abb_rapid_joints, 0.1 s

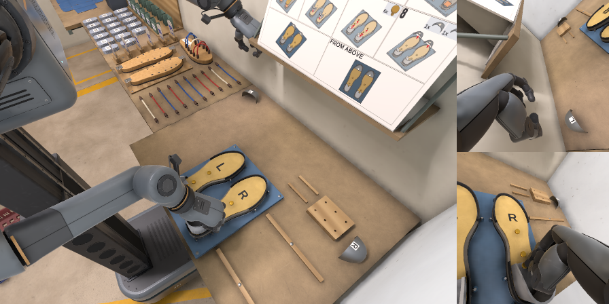R joints -49 28 -20 125 -22 -57 74, 252 -315 902, -9 10 -99, 75 -65 -13, 0, tips 23 42 81, 23 41 121, 6 44 75, -13 40 67. L joints 65 50 -79 90 78 -32 -18, 652 78 1057, 21 5 -98, -37 93 -3, 12, tips 17 -26 107, 26 -66 109, 6 -44 75, -13 -40 66. Torso joints 860. Base. Camera 199 -577 1529, 27 54 -79, 86 -51 -6
T_ROB_R: MoveAbsJ [-48.8,28.3,-20.3,125.3,-21.8,-57.3,74.0], vmax, fine, tool0;
T_ROB_R: g_MoveTo 0.0;
T_ROB_R: Set_thumb [23.1,42.4,81.1];
T_ROB_R: Set_index [23.0,41.1,121.4];
T_ROB_R: Set_middle [5.6,43.8,75.1];
T_ROB_R: Set_ring [-13.1,40.4,67.0];
T_ROB_L: MoveAbsJ [64.5,50.4,-79.1,90.2,77.9,-32.1,-17.5], vmax, fine, tool0;
T_ROB_L: g_MoveTo 12.2;
T_ROB_L: Set_thumb [17.4,-26.4,107.3];
T_ROB_L: Set_index [25.7,-66.4,109.1];
T_ROB_L: Set_middle [5.6,-43.8,74.6];
T_ROB_L: Set_ring [-13.1,-40.4,66.2];
Set_torso [860.1];
Set_base [0.0,0.0,0.0];

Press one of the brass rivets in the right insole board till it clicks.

T_ROB_R: MoveAbsJ [-48.3,27.8,-21.1,123.6,-21.9,-57.1,74.2], vmax, fine, tool0;
T_ROB_R: Set_thumb [23.1,43.8,80.0];
T_ROB_R: Set_index [24.0,48.6,124.4];
T_ROB_R: Set_middle [5.6,43.5,75.0];
T_ROB_R: Set_ring [-13.5,40.3,67.0];
T_ROB_L: MoveAbsJ [64.7,50.2,-79.0,89.9,78.3,-32.3,-17.8], vmax, fine, tool0;
T_ROB_L: g_MoveTo 12.4;
T_ROB_L: Set_thumb [17.4,-26.6,107.3];
T_ROB_L: Set_index [25.9,-66.7,109.0];
T_ROB_L: Set_middle [5.6,-43.8,74.7];
T_ROB_L: Set_ring [-13.2,-40.4,66.3];
Set_torso [859.0];
